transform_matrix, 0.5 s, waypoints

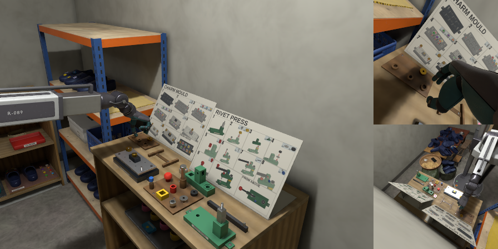R 762 122 92, 0 -1 -100, 99 11 0, 40, tips 13 20 122, 23 75 123, 6 75 123, -9 32 78, -18 33 70. Base. Camera 252 -1069 704, 50 76 -40, 84 -55 1
matrix: -0.113 0.994 -0.004 0.762 0.994 0.113 -0.006 0.122 -0.006 -0.005 -1.000 0.092; gripper: 0.040; thumb: 0.013 0.020 0.122; index: 0.023 0.075 0.123; middle: 0.006 0.075 0.123; ring: -0.009 0.032 0.078; little: -0.018 0.033 0.070
base: 0.000 0.000 0.000

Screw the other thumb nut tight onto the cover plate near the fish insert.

matrix: -0.113 0.994 0.002 0.829 0.994 0.113 -0.004 0.162 -0.004 0.001 -1.000 0.060; thumb: 0.015 0.020 0.122; ring: -0.009 0.031 0.077
